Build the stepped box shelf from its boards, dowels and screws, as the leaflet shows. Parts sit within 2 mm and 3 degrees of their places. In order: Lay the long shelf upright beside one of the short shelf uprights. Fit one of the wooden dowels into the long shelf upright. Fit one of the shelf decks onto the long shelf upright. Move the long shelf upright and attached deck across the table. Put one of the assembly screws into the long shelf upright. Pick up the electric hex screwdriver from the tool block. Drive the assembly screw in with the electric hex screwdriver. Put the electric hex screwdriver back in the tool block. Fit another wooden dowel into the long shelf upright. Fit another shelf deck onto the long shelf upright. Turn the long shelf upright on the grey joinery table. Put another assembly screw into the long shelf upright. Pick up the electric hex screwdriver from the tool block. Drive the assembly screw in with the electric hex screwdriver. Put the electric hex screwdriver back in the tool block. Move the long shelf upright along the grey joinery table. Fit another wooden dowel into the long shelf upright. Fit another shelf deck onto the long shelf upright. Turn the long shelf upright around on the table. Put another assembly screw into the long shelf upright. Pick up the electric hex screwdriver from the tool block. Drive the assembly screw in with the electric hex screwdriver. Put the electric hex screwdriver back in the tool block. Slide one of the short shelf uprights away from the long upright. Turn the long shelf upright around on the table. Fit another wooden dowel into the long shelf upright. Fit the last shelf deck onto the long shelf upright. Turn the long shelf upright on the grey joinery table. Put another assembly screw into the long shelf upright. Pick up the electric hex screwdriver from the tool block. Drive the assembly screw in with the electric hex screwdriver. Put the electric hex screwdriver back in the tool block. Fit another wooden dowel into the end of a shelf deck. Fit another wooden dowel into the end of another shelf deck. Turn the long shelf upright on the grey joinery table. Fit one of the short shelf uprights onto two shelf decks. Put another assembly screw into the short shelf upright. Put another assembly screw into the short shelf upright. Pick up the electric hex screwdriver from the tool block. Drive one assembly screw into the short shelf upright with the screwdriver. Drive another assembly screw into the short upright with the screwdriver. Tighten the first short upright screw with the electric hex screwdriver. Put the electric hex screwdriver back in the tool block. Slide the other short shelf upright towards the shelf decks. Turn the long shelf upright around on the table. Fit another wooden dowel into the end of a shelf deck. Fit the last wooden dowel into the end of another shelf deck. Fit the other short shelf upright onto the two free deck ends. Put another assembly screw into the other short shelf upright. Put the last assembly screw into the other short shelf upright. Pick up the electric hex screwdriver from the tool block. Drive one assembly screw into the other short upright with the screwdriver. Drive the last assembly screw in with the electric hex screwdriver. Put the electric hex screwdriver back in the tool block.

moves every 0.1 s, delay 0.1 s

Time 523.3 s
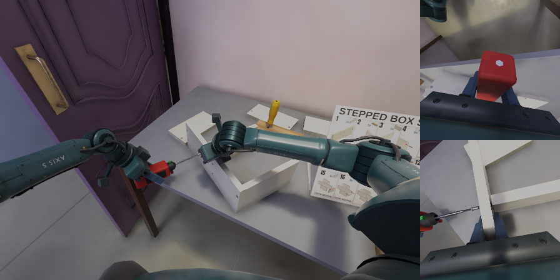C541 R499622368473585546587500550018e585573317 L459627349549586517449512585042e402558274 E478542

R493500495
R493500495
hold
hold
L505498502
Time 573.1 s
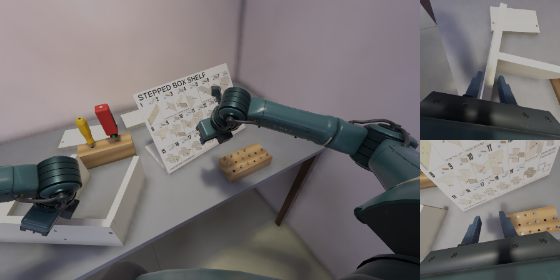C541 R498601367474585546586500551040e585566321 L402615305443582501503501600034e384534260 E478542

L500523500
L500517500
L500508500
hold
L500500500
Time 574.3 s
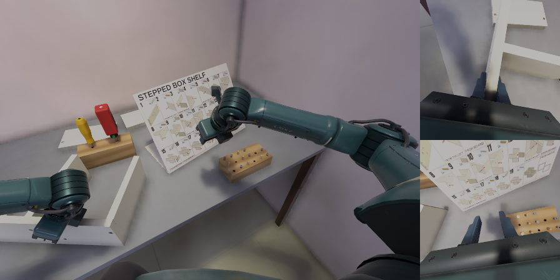C541 R498601367474585546586500551040e585566321 L402623305443582501503501600018e385540261 E478542

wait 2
L500489500
Re500500500 L500479500501501499500e496485495
L500472502
L502470502
L502479501
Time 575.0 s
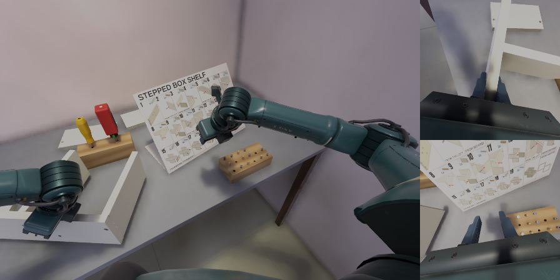C541 R498601367474585546586500551040e585566321 L402617304444583500504502600018e384535260 E478542

hold
hold
hold
hold
L501497501504500499500
hold
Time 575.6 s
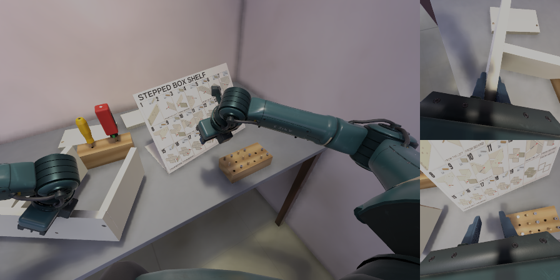C541 R498601367474585546586500551040e585566321 L402613304444583500504502600018e384533259 E478542

L501496500503500500500
hold
L502497501
L511497503503503500500
L523497506503506500500
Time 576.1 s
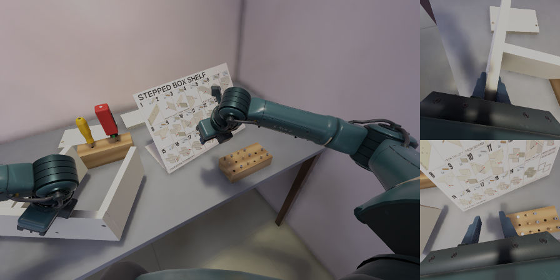C541 R498601367474585546586500551040e585566321 L402613304444583502504501600018e384533259 E478542

L533496509503508500500
L537496511502509500500
L538497514502509499500e523501523
L536497519503508499500e525501523
L532496525503506499500e523502520
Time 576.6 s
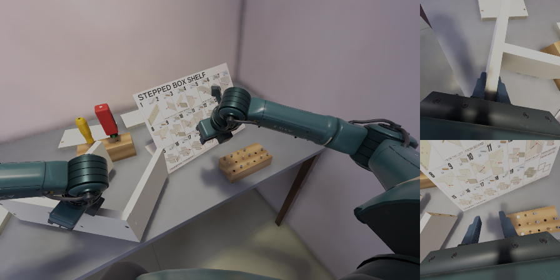C541 R498601367474585546586500551040e585566321 L418613310444583509518501598018e392534268 E478542

L527496528503504499500e524503519
L521497525503503499500e522501516
L516497521503502499500
L510497512
hold
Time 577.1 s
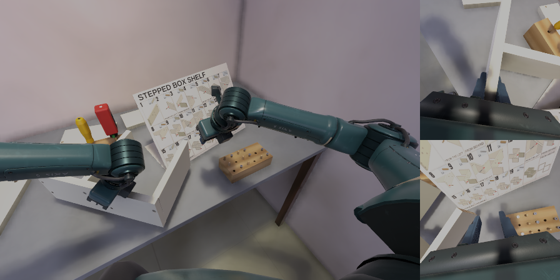C541 R498601367474585546586500551040e585566321 L431613323445583514525500597018e404536278 E478542

hold
hold
L500507501
L501518501
L501519499
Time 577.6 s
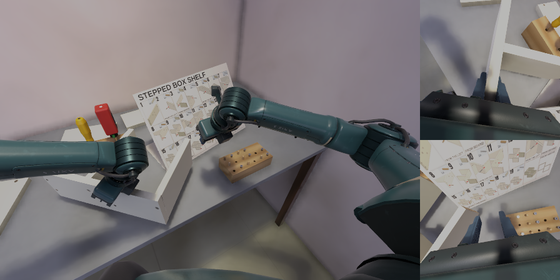C541 R498601367474585546586500551040e585566321 L431614324446583515525500597018e405537279 E478542

L501513500
L501509500
L501507500
L501503500
hold
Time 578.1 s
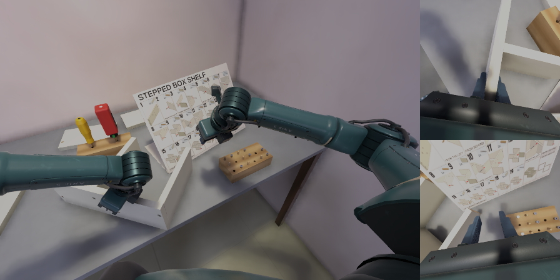C541 R498601367474585546586500551040e585566321 L431623324445582514525500597018e407542280 E478542

L502500500
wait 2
L502498500
L501500500500500498522
L501501500
L500503499
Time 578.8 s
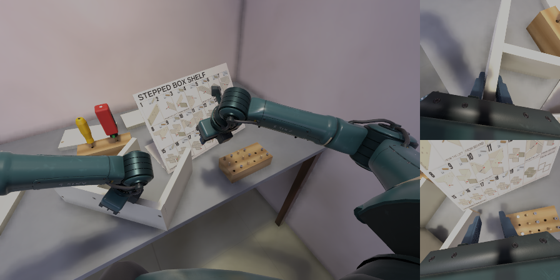C541 R498601367474585546586500551040e585566321 L431623324445582514525500597028e407542280 E478542

hold
hold
hold
L500498500
L500488500
L500475500
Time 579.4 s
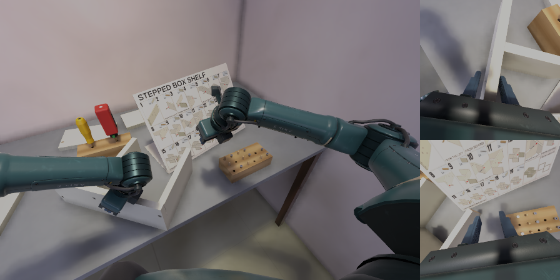C541 R498601367474585546586500551040e585566321 L431624324446583515525499597040e406543280 E478542

L500464500
L500458500
L500463500
L500473500
L500486500e500489499
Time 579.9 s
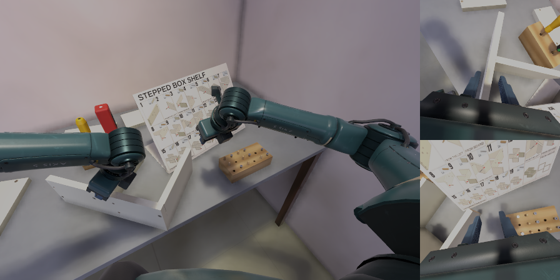C541 R498601367474585546586500551040e585566321 L431606324446583515525499597040e403533278 E478542

hold
L500500500
hold
hold
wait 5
B500500494
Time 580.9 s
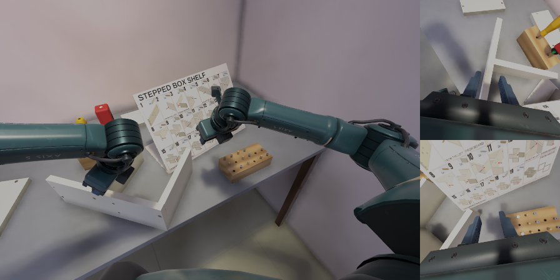C541 R498601367474585546586500551040e585566321 L431603324446583514525499597040e403530277 E478542

B500500481
B500500466
B500500453
B500500443
B500500435
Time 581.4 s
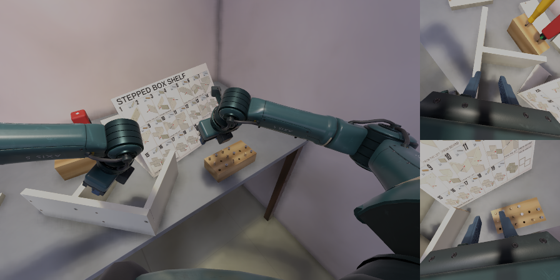C541 R498601367474585546586500551040e583566323 L431603324446583514525499597040e402530275 E478542

B500500429
B500500426
B500500427
B500500432
B500500439
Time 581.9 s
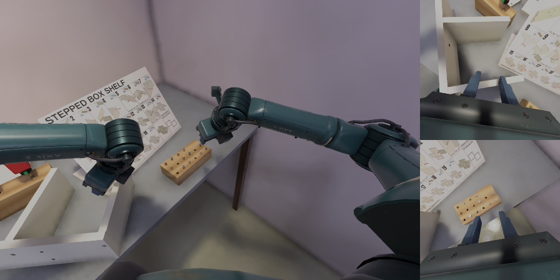C541 R498601367474585546586500551040e582566323 L431603324446583514525500597040e402530275 E478542

B500500448
B500500459
L500500500500501500500 B500500473
B500500488
L499500500500500500500
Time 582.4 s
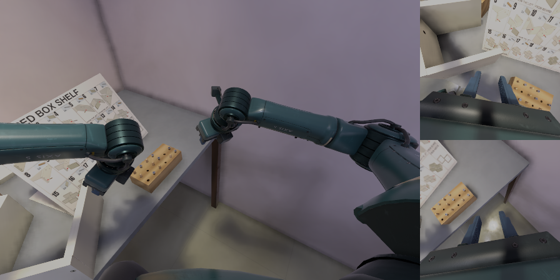C541 R498601367473585546586500551040e585566321 L431602324446583514525500597040e403530277 E478542

hold
hold
hold
L503506511501504501483
L507512523502508503500
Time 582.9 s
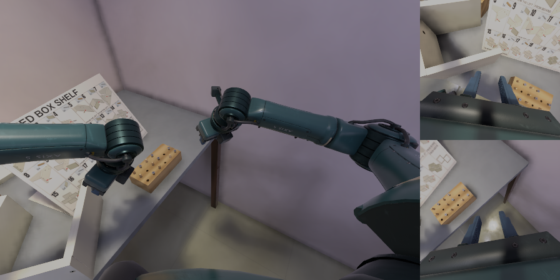C541 R498601367474585546586500551040e585566321 L431603325446583515526500597040e403530277 E478542

L511518534503512505500
L514521541503516506500
L514523544504520507500
L513522542505521508500
L510518533504518507500
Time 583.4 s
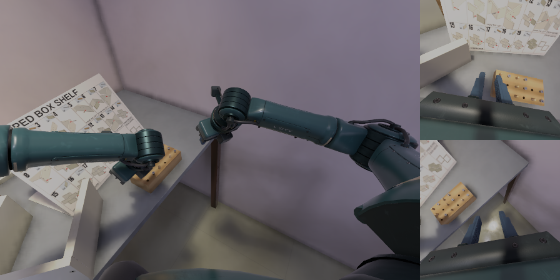C541 R498601367474585546586500551040e585566321 L437613345444575535552499585023e414537284 E478542

L506513523503514505500
L502508512502508502500
L500503504
hold
hold
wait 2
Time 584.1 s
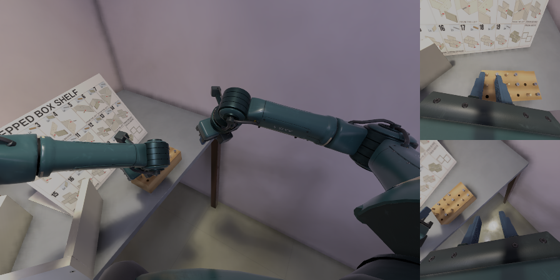C541 R498601367474585546586500551040e585566321 L439618353447571546565500576023e420541286 E478542

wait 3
L501509500
L501518500499500501500
L502520500
L501516500500500500500
L500514499
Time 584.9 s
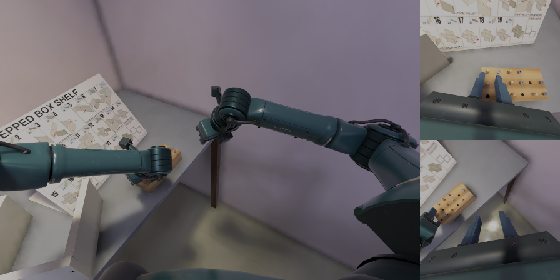C541 R498601367474585546586500551040e585566321 L440625353446571546565501576023e422545286 E478542

L500512500
L501508500
hold
hold
L500499500500500500477
hold
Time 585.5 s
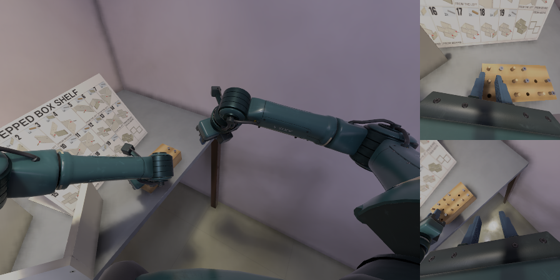C541 R498601367474585546586500551040e585566321 L440629353446571546565501576023e423549286 E478542

hold
hold
hold
hold
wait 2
L500493500e500492501
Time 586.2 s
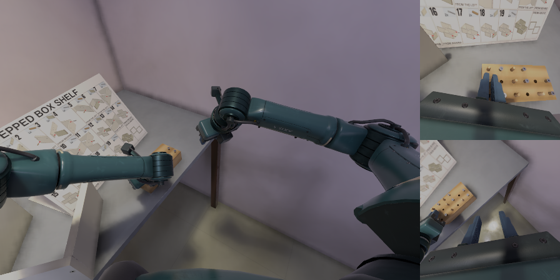C541 R498601367474585546586500551040e585566321 L440629353446571546565501576006e423549286 E478542

L500485500
L500480500
L500480500
L500480500
L500482500
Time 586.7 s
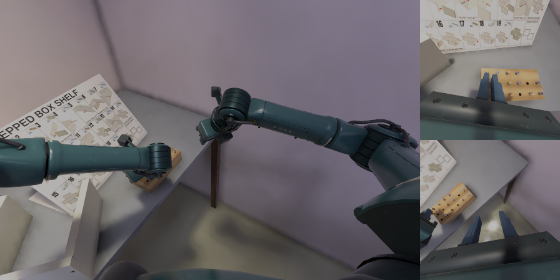C541 R498601367474585546586500551040e585566321 L440620353446571546565501576006e421543287 E478542

L500489500
hold
hold
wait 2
L500501500
hold
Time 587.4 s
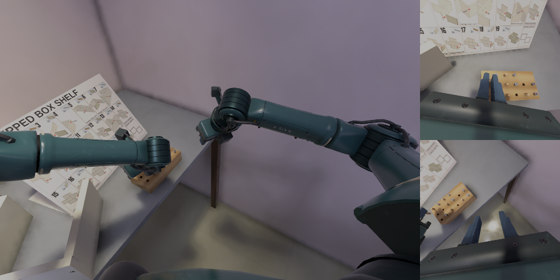C541 R498601367474585546586500551040e585566321 L440617353446571546565501576006e420540286 E478542

hold
hold
R505490506494503503500 L501488496500501500500
R510479513487507506500 L502475493501503500500
R515476520481510509500 L503464488501505500500
R517481522478511511500 L503460485500506500500e484469491
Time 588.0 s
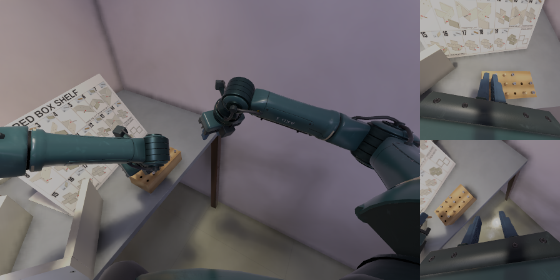C541 R500598369472587541588505548040e585564322 L440613352447571547566500575006e418536285 E478542

R515489519481510510500 L503467484500506500500e487472491
R511497514486507507500 L503478486500505501500
R505501508492504504500 L502489491500503500500
L501496497500501500500
L500500500
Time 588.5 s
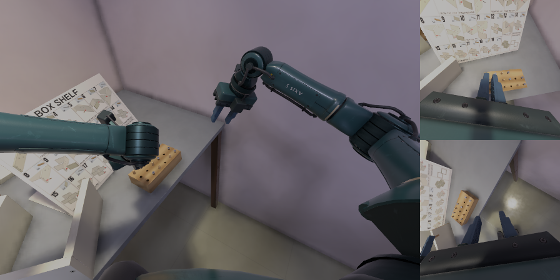C541 R507591378462591516591533526040e584561323 L442597344452570553574500568006e411524281 E478542

hold
hold
hold
B500501503
B499502510
B499505520
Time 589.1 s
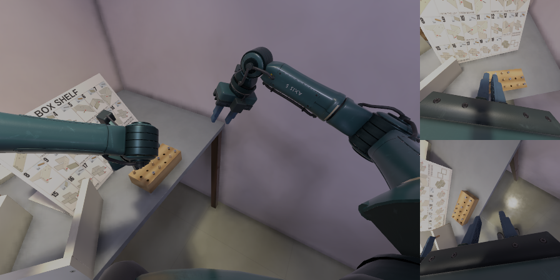C541 R507592378462591516591533526040e584561323 L442597344452570553574500568006e411524281 E478542

B498507530
B498510540
B497512549
B496513558
B495515565
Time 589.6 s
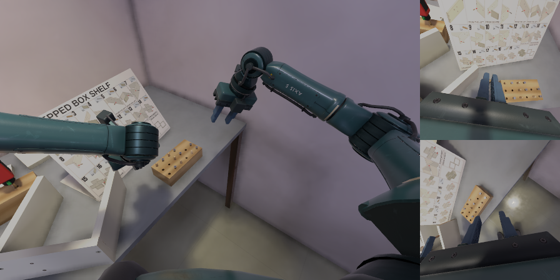C541 R507592378462591516591533526040e584561323 L442597344452570553574500568006e411524281 E478542

B495516570
B495517575
B495518578
B494519580
B494519580
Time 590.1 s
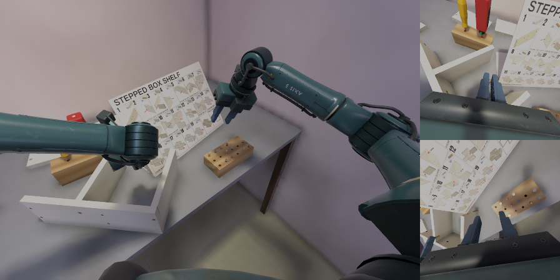C541 R507592378463591516591533526040e580561325 L442597344452570553574500568006e409524278 E478542

B494518579
B495518576
B495517572
B495515567
B496514560
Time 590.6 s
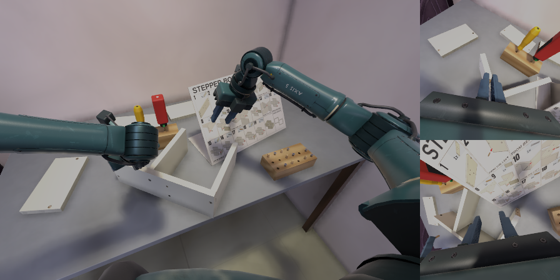C541 R507592378463591516591532526040e584561323 L442597344452570553574500567006e411524281 E478542

B497512552
B497510544
B498508535
B499506525
B499504514
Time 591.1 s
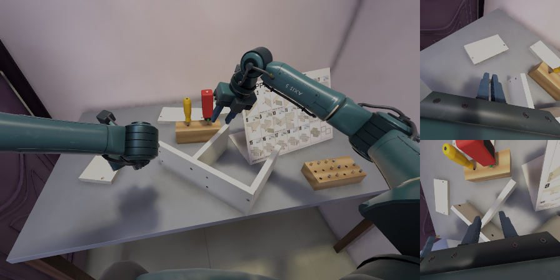C541 R507592378463591516591532526040e583561324 L442597344452570553574500568006e411524280 E478542

hold
hold
hold
hold
hold
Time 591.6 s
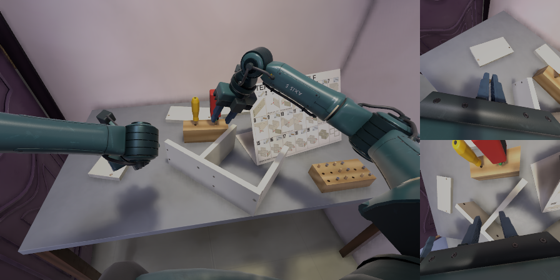C541 R507592379463591516591533526040e584561323 L442597344452570553574500568006e411524281 E478542

hold
hold
R487501500503495499500 L500505503500494493500
R472502500507489497500 L500510506499488485500
R458505500510484496500 L499514508499483479500
R451507500512481496500 L500516510499480476500
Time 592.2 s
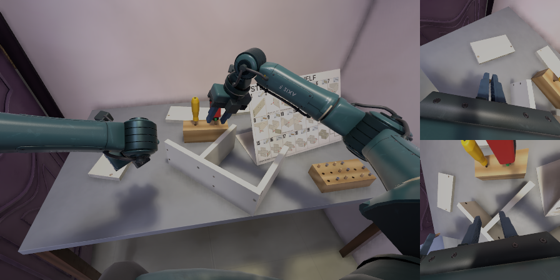C541 R501592378463591518589529535040e580562325 L442599346455575548567493574006e410527281 E478542

R448509499513480496500 L502518511498478474500
R448511499513480496500 L502519511498478473500
R449514499512480496500 L502520511499478473500
R452515499512481496500 L502520511499478474500
R461512499510485497500 L503520512499479474500
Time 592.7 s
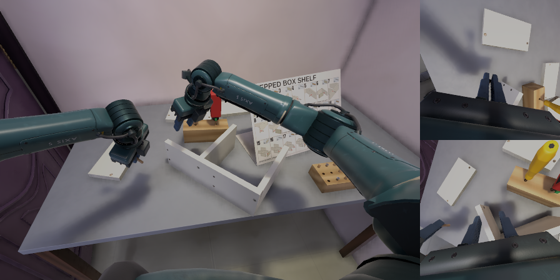C541 R476597378462589524573513567040e560563329 L443607351476591533529474592006e406539280 E478542

R473509499507489498500 L503520512499479473500
R486505500504494499500 L503520512499478473500
R496502500 L503521513499478474500
L503522514499478474500
L502522514499478474500
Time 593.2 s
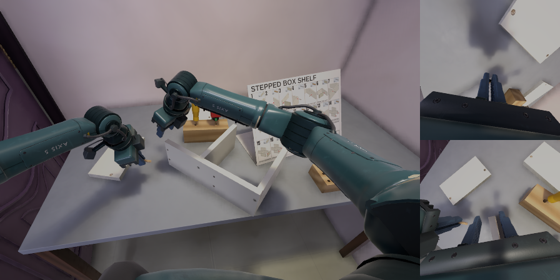C541 R461602377461588528558500582040e551564330 L445619357511595528475475594006e404553276 E478542

L502522514499478474500
L502522514499479474500
L502523515499479474500
L501523515499479474500
L500519512499482479500
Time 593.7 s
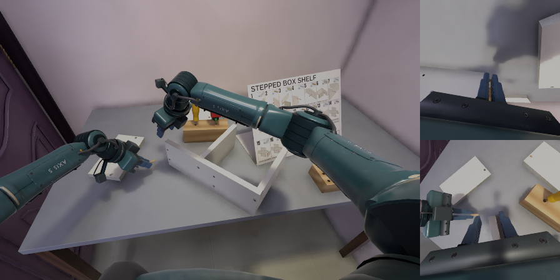C541 R461602377461587528558500581040e551564330 L446632366545580539430504572006e408569273 E478542

L500514508500487485500
L501507505500493492500
hold
hold
hold
